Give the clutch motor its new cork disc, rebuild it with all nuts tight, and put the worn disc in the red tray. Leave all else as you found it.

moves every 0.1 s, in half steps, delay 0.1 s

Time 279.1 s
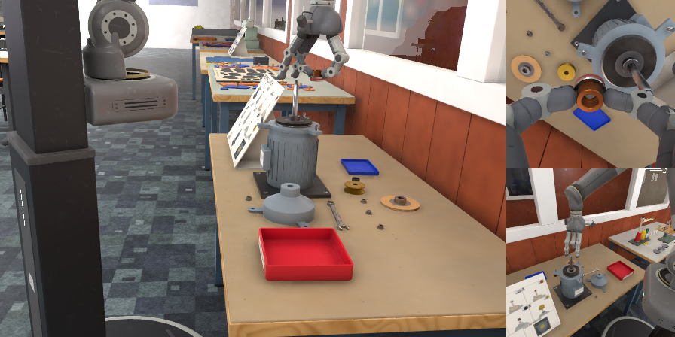C518 R548538571500600500426500567027t500473658i530595676m500523661r470595676e472420529

R562530419500514500500i500504498r500504498
R562530419500516500500i500505498r500505497
R562530421500516500500t500503498i500504498r500505498
R562530421500516498500i500503498m500495497r500504498
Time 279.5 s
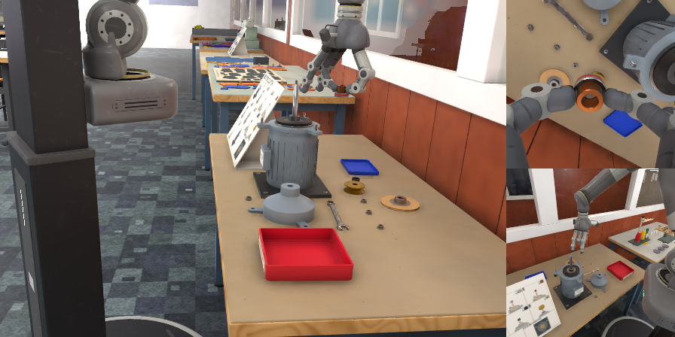C518 R562544553499600500434499575027t500473658i530600674m500523661r470599674e481425525

R562530419500516498500i500503498r500503498
R562530419498518498500m500495498r500502499
R562532419498516498500i500502499r500502499
R562532421500516500500
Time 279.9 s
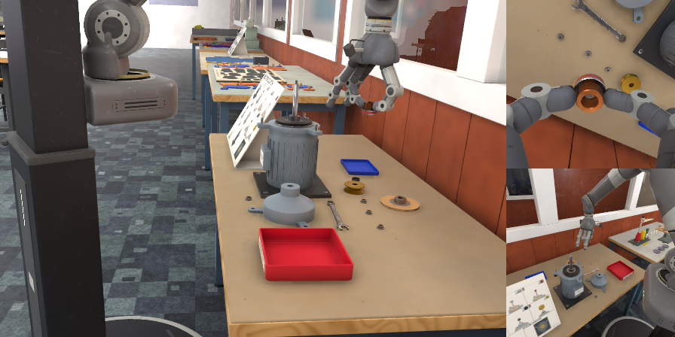C518 R575551537500600500443500582027t500473658i530603672m500523660r470603672e491431521

R562534421500516500500
R560538423500514498500e548544482
R553550431500514498500e548550482
R548562440500512498500i500501499r500501499
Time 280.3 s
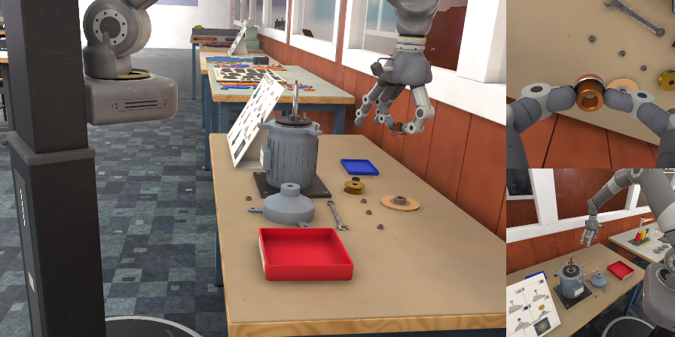C518 R588559520499600500453499588027t500473658i530604672m500523661r470604672e503441516

R539578449500510498500
R530590463500508498500
R518598478
R511602491
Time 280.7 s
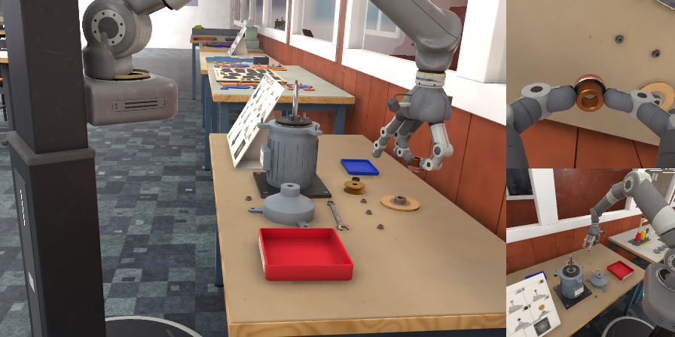C518 R598578507499600501461499592027t500473658i530604671m500523661r470605671e514455511

R504606498
R500604502
R498598504
R498588504
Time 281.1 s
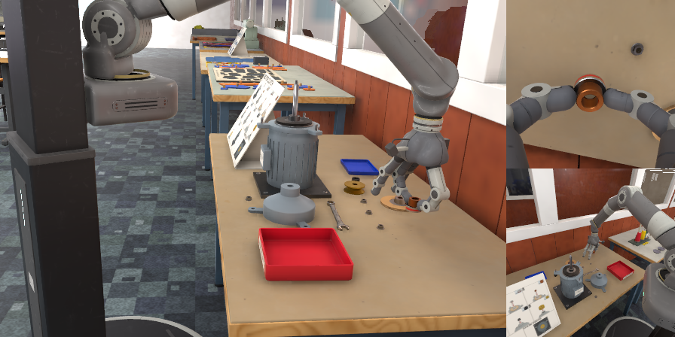C518 R599602506499600501461499592027t500473658i530604671m500523661r470605671e522469509

R500570502
R500550502
R500530502
R498520502t500502499m500496498
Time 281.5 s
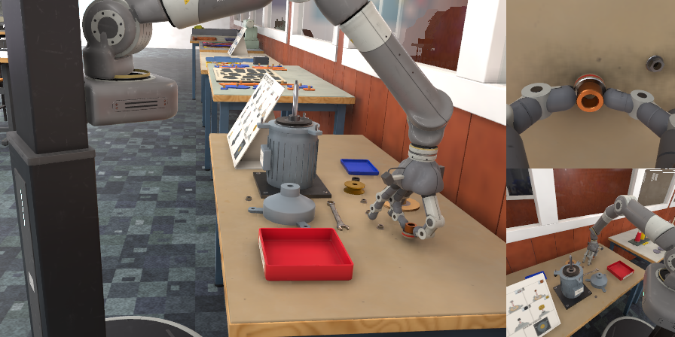C518 R599616507499600501461499592027t500473658i530604671m500523661r470605671e526480509

Rt500501500m500499500
Rt500499500m500501501
Rt500498500m500503501
R498504500t500496500m500504501
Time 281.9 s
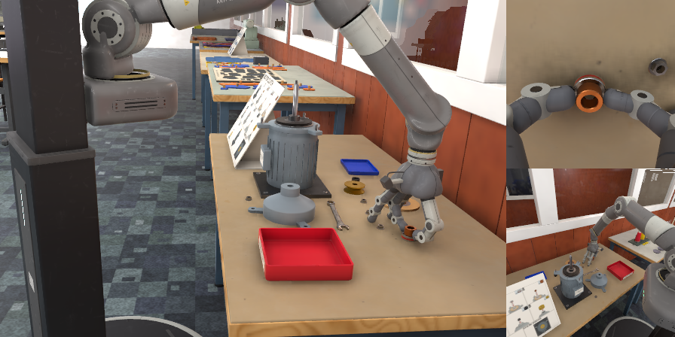C518 R599617507500600501461499592027t500473658i530605671m500523660r470605671e526481509

Rt500495500m500505500
Rt500493500i500507496m500508500r500509494
R500502502498500500500i500514491m500507499r500512493
Ri500515490r500512492
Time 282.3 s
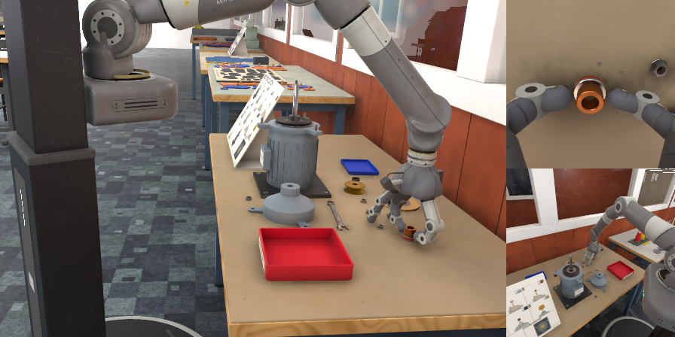C518 R599618507500600501461499592039t500467658i530608669m500530661r470609668e526482508

Ri500513490r500512491
hold
Rr500505496
Ri500502498r500504497
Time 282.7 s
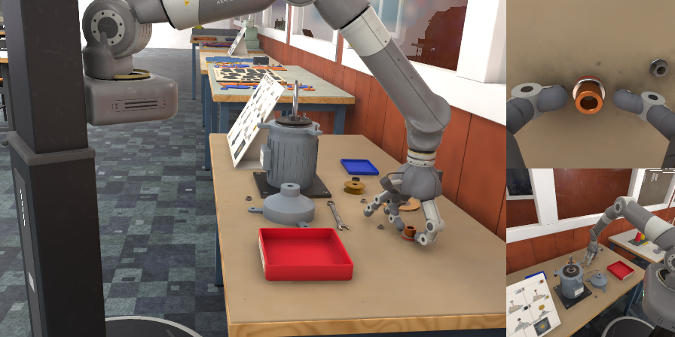C518 R599618507500600500461500592046t500465658i530623658m500533660r470622659e526482509

hold
hold
R500474500
R500448500t500502500m500498500
R497430506t500501500i500499501m500496499
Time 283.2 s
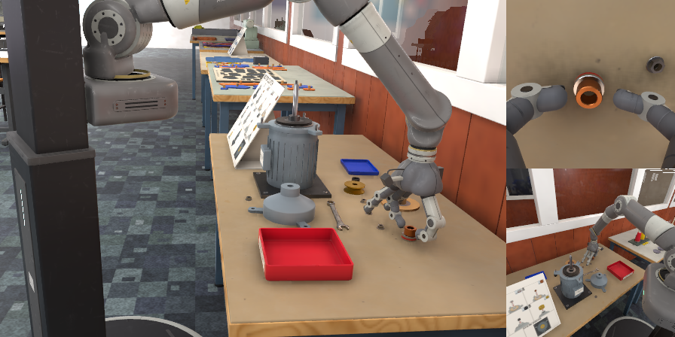C518 R599614507500600500461500592046t500464658i530624657m500533660r470623658e526480509

R497424514t500502500i500501500m500498500
R495420534
R489420553
R485426569e474446546
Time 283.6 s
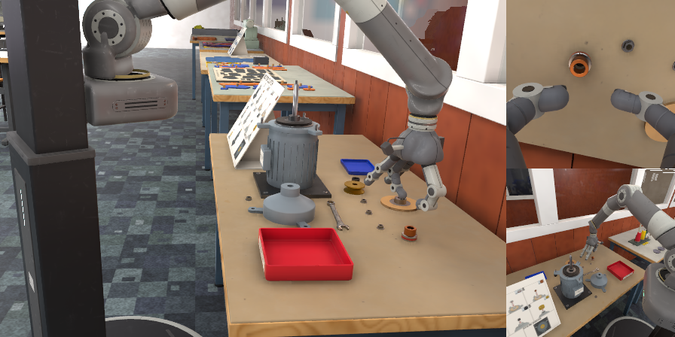C518 R598599510500600500461500592042t500466658i530625656m500531660r470623658e521468511

R483434575
R478440578
R474442580
R468444581
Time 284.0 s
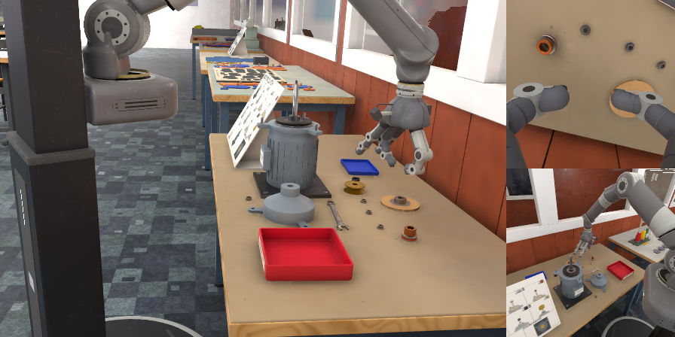C518 R593582529500600500461500592042t500466658i530625657m500531660r470623658e515456521

R466446579
R463444577
R459444574
R455444572
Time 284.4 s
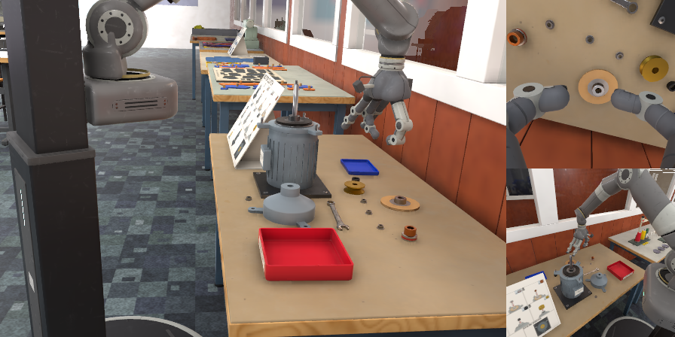C518 R585570546500600500461500592042t500466658i530625657m500531660r470623658e506446528

R453444570
R449442568
R446442563
R440444561
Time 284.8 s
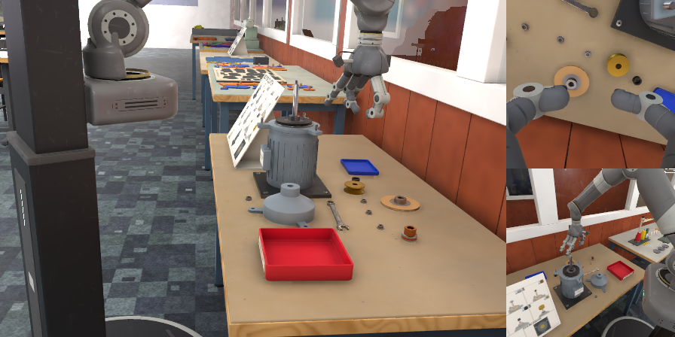C518 R575557562500600500461500592042t500466658i530625657m500531660r470623658e496437534

R438444558
R437444554
R433446552
R429448550
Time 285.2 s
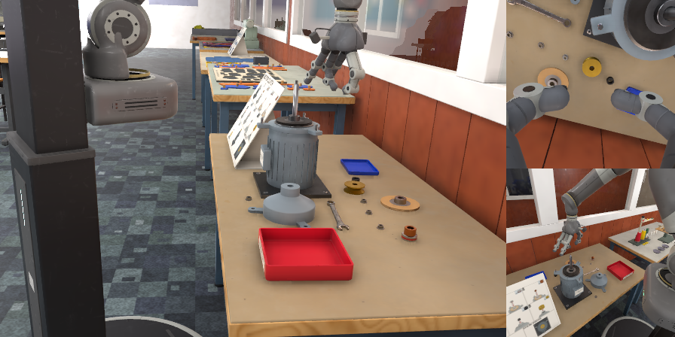C518 R562546573501600500461500592042t500466658i530625657m500531660r470623658e484428536

R427450547
R428458543
R428468537
R441488529
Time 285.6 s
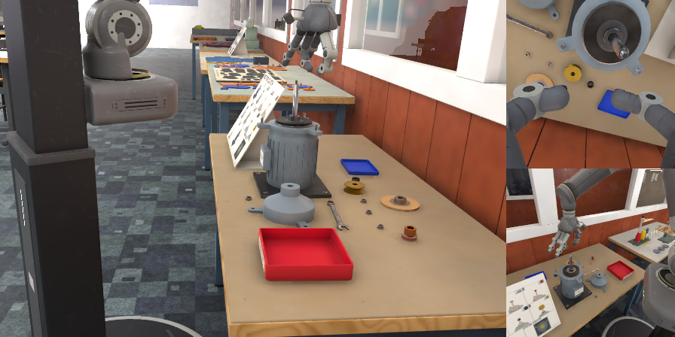C518 R546535584501600500461500592042t500466658i530625657m500531660r470623658e471422536

R454506522
R470524515
R483532506
R494524503
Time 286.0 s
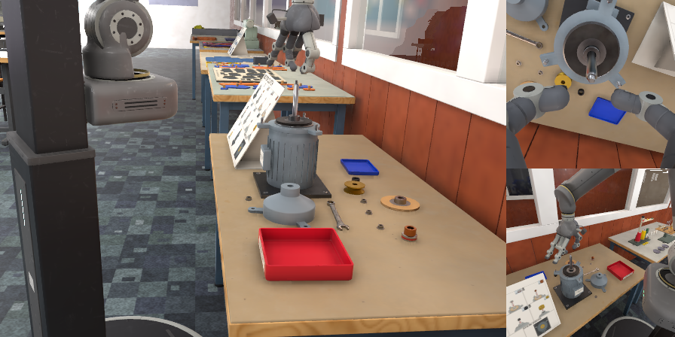C518 R535537589500600500461500592042t500466658i530625657m500531660r470623658e466419536

hold
R500500500
hold
R500502498
R500522498
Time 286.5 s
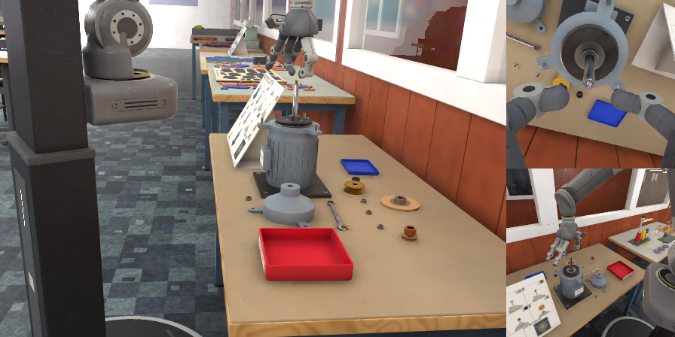C518 R535539589500600500461500592042t500466658i530625657m500531660r470623658e467420537

R500544500
R500560500
R500568500
R500570498
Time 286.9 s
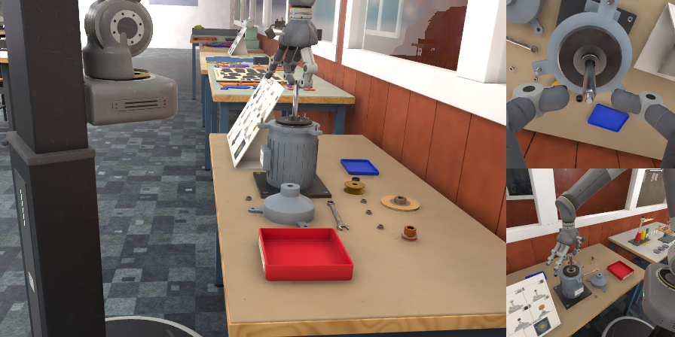C518 R535548589500600500461500592042t500466658i530625657m500531660r470623658e471422539

R500568498
R498558498
R500546500
R500532500
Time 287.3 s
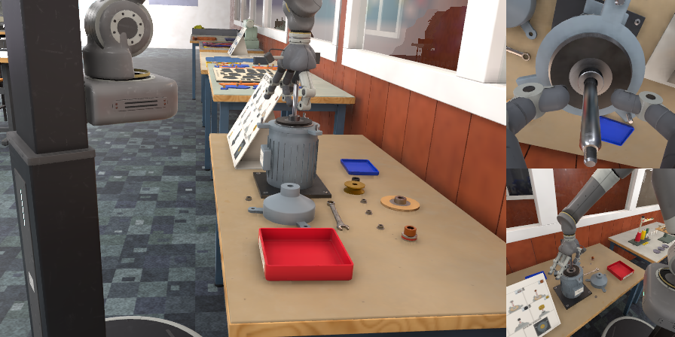C518 R535561589499600500461500592042t500466658i530625657m500531660r470623658e477427543

R500522500
R500510500
hold
hold
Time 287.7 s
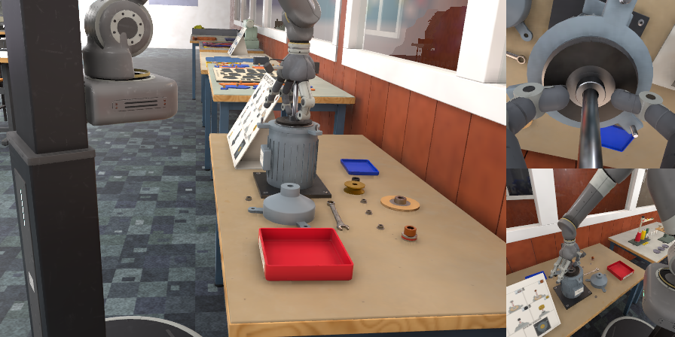C518 R535568589500600500461500592042t500466658i530625657m500531660r470623658e480429545

Rt500505500m500496500
Rt500513500m500488500
Rm500488500
Rt500510500m500490500
Rt500496499m500499499
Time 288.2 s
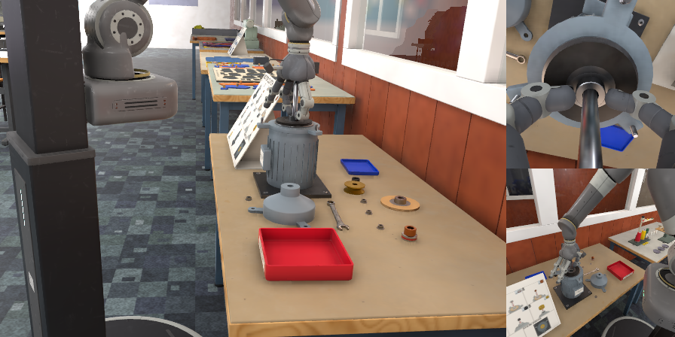C518 R535568589500600500461500592025t500475658i530625657m500523660r470623658e480429545

R500502500t500498498i500498502m500495497r500499500
Ri500496503r500498501
R500500500t500503498i500496504m500494498r500498502
R500496498i500496503
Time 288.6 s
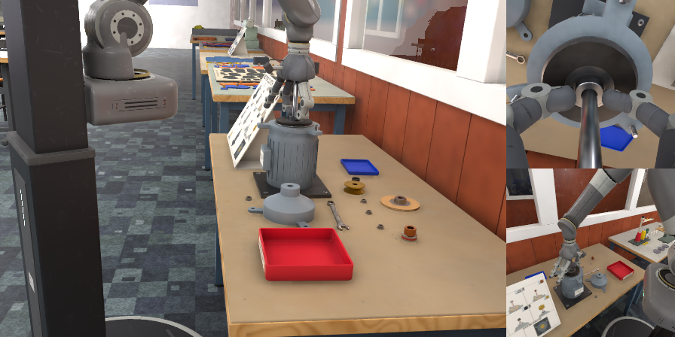C518 R535568589500600500461500592025t500473658i530625657m500522660r470621660e480429545

Ri500495504r500502498
R500498498r500501499
Rt500503499i500496503m500494498
Ri500496503m500493497r500501499
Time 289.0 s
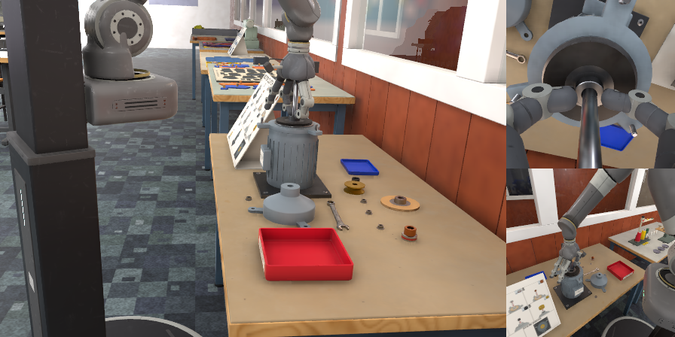C518 R535567589500600500461500592023t500474657i530618663m500521660r470618663e480428545

Rt500504499i500495503m500492497r500501499
Rt500505498i500495503m500491496
R500498500i500496503m500490496r500501499
R500494500t500506498i500497502m500489495r500501499
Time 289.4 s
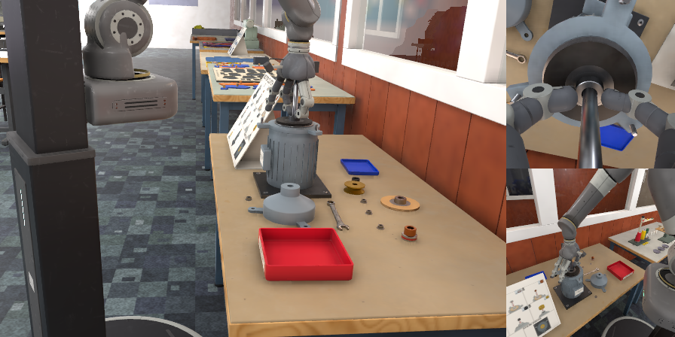C518 R535567589500600500461500592023t500475658i530612667m500521660r470615666e480428545

R500488500i500497502m500488495r500501499
R500478498t500507497i500496502m500488494
R500468498t500508497i500497502m500487494r500502498
R500458500t500508496i500497502m500486493r500502498e474484494
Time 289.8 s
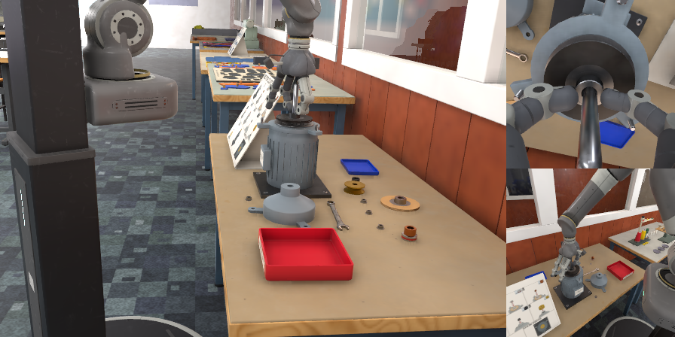C518 R535564589500600500461500592022t500475658i530608669m500520660r470611668e478427544

R500450500i500497502m500485492r500502498
R500448500t500509496i500496502m500484492r500503498
R500448500t500509495i500496502m500483491
R500448500
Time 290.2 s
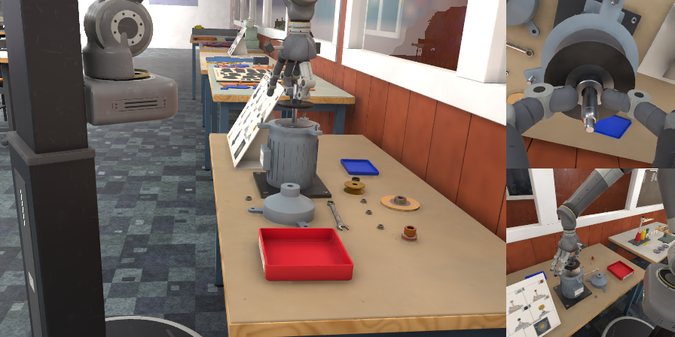C518 R535554589500600500461500592022t500476658i530605671m500520661r470608670e473424541

R500448500t500510494i500497502m500482490r500501499
R500448500t500511494i500496502m500481490
R500450500i500495503m500480489r500498501
R500452500
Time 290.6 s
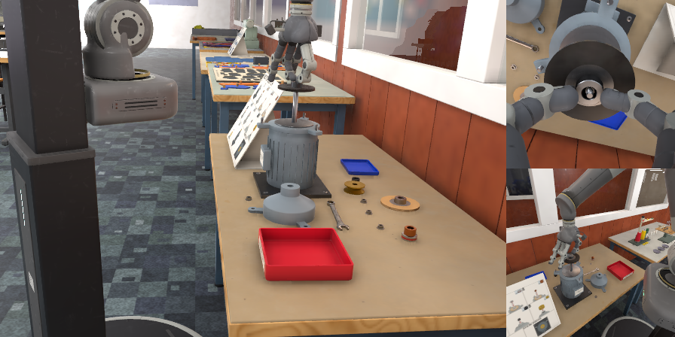C518 R535541589500600500461500592021t500475658i530600673m500520661r470608670e468421538

R500456500i500496502r500502499
R500474500
R500492500
Ri500498501m500482490r500502498
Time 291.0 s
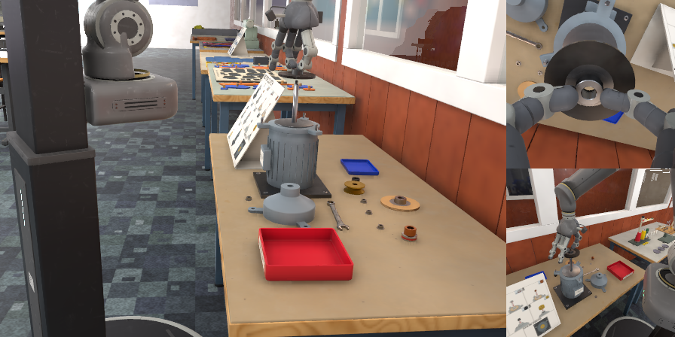C518 R534534589500600500461500592021t500475659i530596676m500520661r470606671e465419536

hold
R500496498r500501499
R497480494
R493466485500502500500
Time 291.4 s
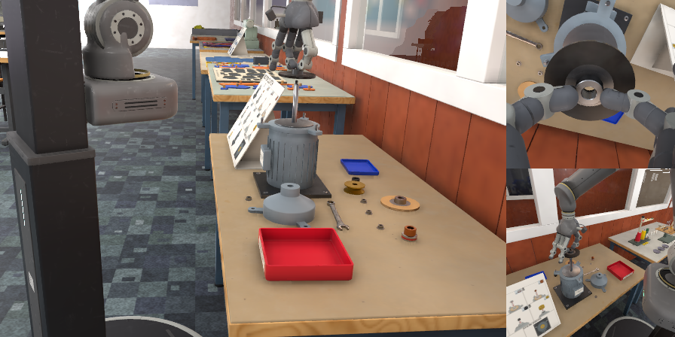C518 R534533589500600500461500592021t500475659i530595676m500520661r470603674e465419536

R485470470500504500500
R478484456
R472502437498504500500
R467520423498506500500
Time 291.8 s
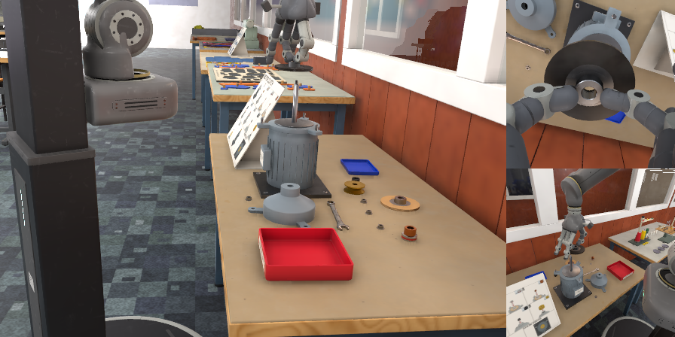C518 R531529581500600500463500593021t500475659i530595676m500520661r470603674e459416531

R466534412500506500500
R470542411500506500500
R474546411500506500500
R476548411498506502500
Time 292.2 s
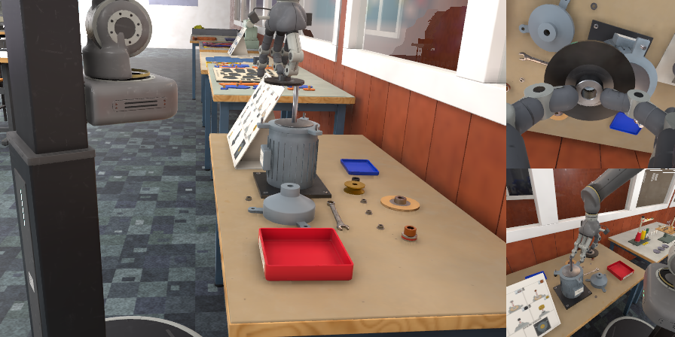C518 R524535564501600500467500594021t500475659i530595676m500520661r470603674e451413524

R482548410498508500500
R486548410500508500500
R491548409500506500500
R495550409498506500500
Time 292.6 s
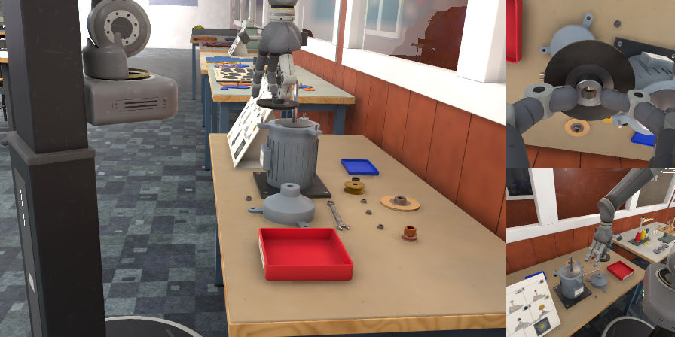C518 R520548541500600501473500596021t500475659i530595676m500520661r470603674e449413521

R499550409498508500500
R503548408500508500500
R507548408498508500500
R511548409498508500500
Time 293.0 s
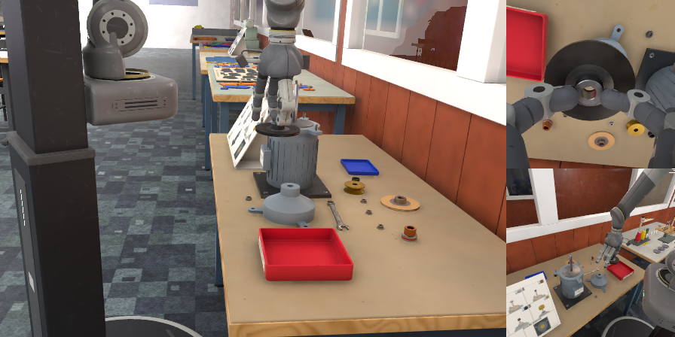C518 R520559521500600501478499598021t500475659i530595676m500520661r470603674e455414519

R517548409498506500500
R523548410498506500500
R524548412500506500500
R528548414500506498500
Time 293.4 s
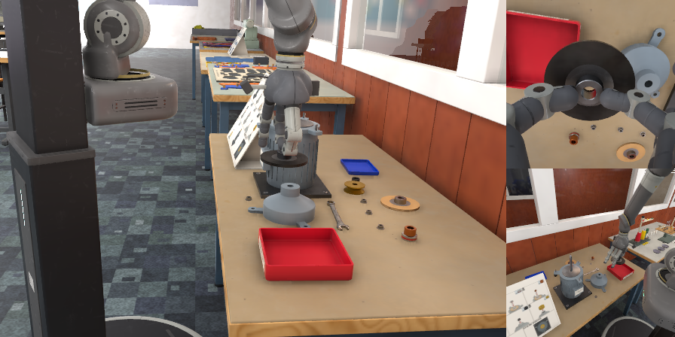C518 R524570501499600500483500599021t500475659i530595676m500520661r470603674e469418515

R530552416498508498500
R532558421498508500500
R531564433498506500500
R527568444498504498500
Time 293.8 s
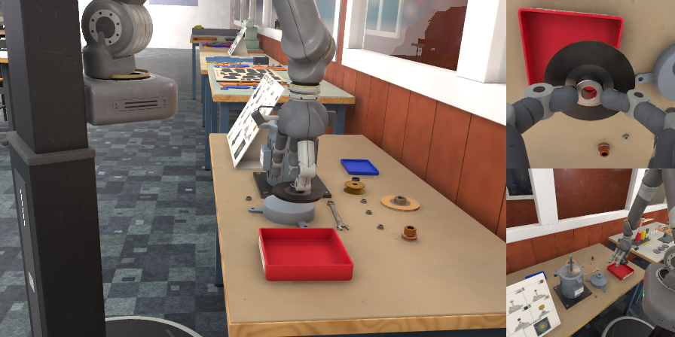C518 R531583482499600500489500599021t500475659i530595676m500520661r470603674e485427506

R517564465
R510552483500502498500
R505528494
R500508498
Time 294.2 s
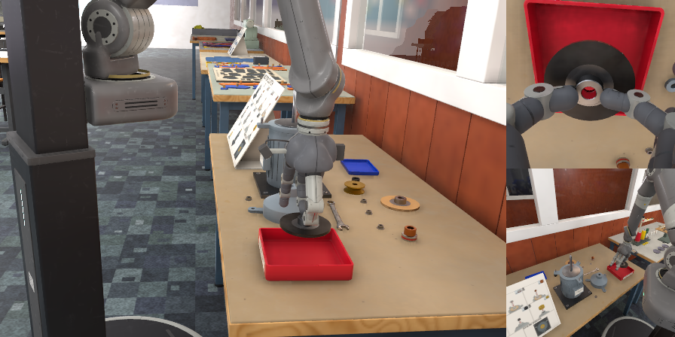C518 R534596475500600500491500600021t500475659i530595676m500520661r470603674e497437497

hold
hold
R502498502
hold
hold
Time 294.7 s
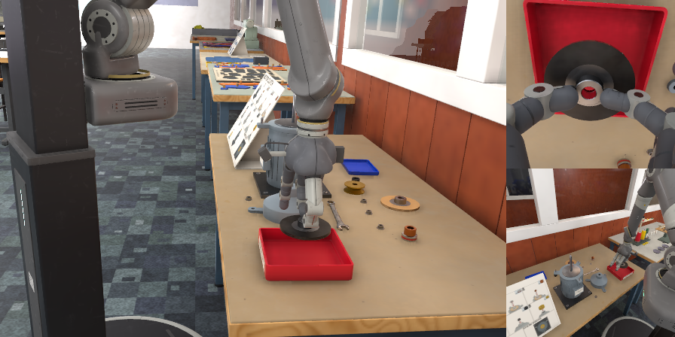C518 R534597475500600500491500600021t500475659i530595676m500520661r470603674e497438496

R502498502
hold
hold
hold
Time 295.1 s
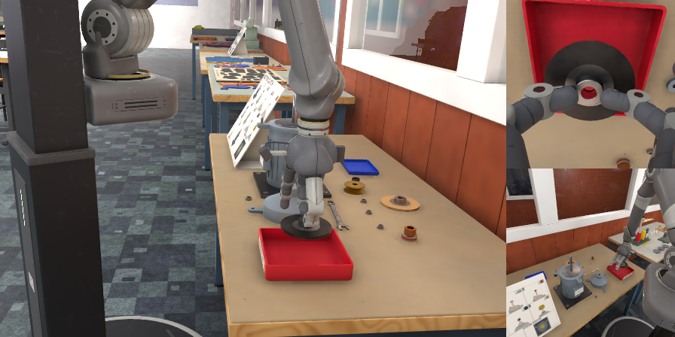C518 R534596476500600500491500600021t500475659i530595676m500520661r470603674e497438497

R496520502t500508495m500485492
R496542502t500507496m500488494
R496556502500502500500t500506497m500489495
R498558502t500505497m500491495
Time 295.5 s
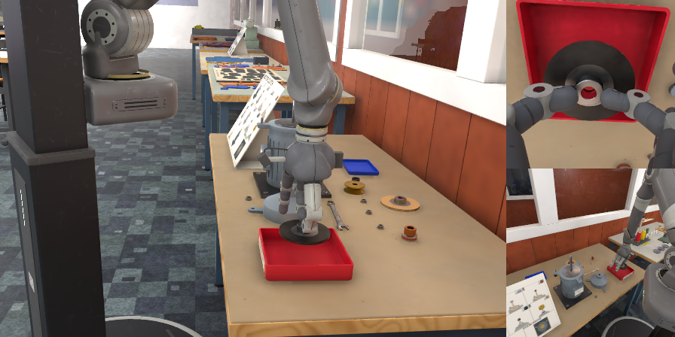C518 R534601476500600500491500600021t500475659i530595676m500520661r470603674e500441495

R498546502m500491496
R500532500t500504497m500492496
R500522500t500504498
R498516500t500503498m500495497r500504497
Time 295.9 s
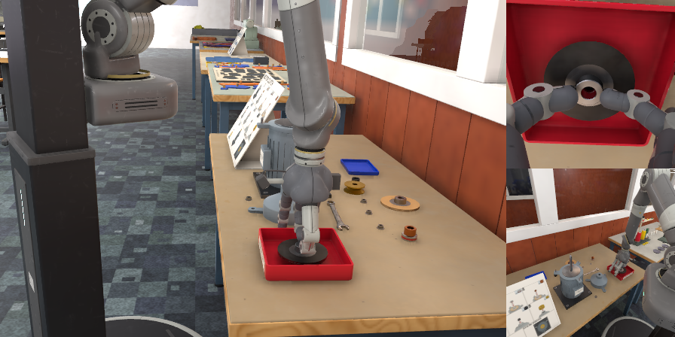C518 R534611476500600500492500600021t500475659i530595676m500520661r470603674e506449491

R498508500t500501499m500498499r500502499
Rt500499500m500501500r500500501
Rt500498500m500503500
Rt500496500m500504500
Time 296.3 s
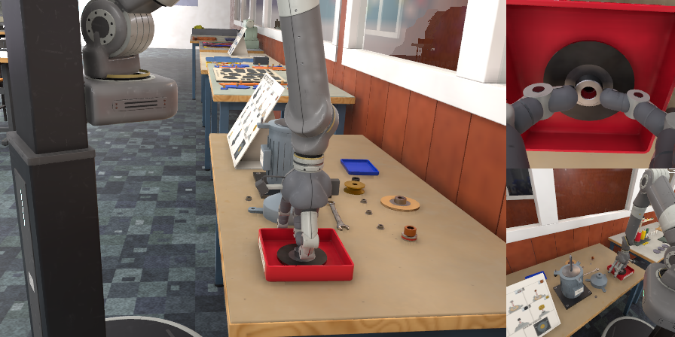C518 R534614476500600500492500600022t500475658i530595676m500520660r470603673e507450490

Rt500495500m500505500r500499501
R500500500t500495500i500515492m500507500r500511493
Rt500497500i500520489r500516489
Ri500520488
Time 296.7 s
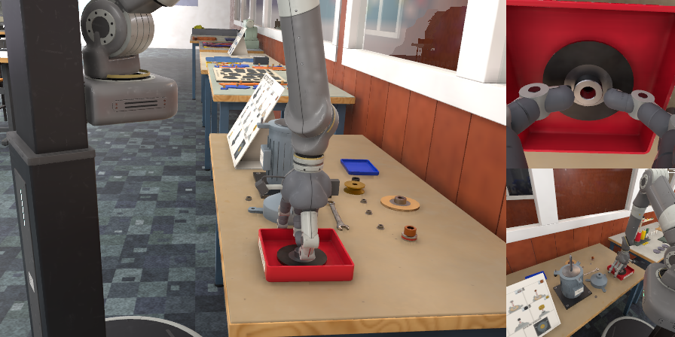C518 R533614476500600500492500600031t500471658i530597675m500525661r470604673e507451490

Ri500515489r500507495
Ri500511491r500506495
Rt500501500i500508493r500506495
Ri500505496r500506494
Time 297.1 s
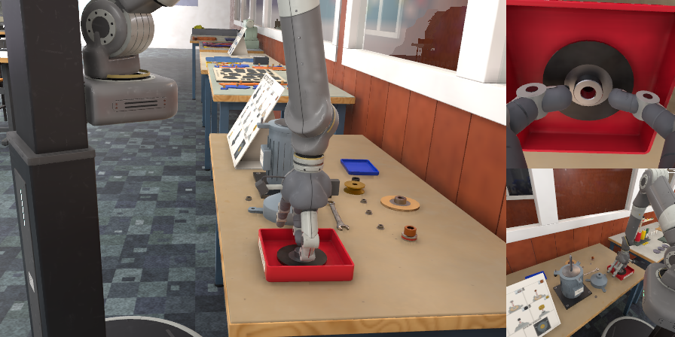C518 R534614476500600500492500600037t500469658i530619661m500528661r470618663e507451490

Rr500505496
Ri500501499
Rr500505496
hold
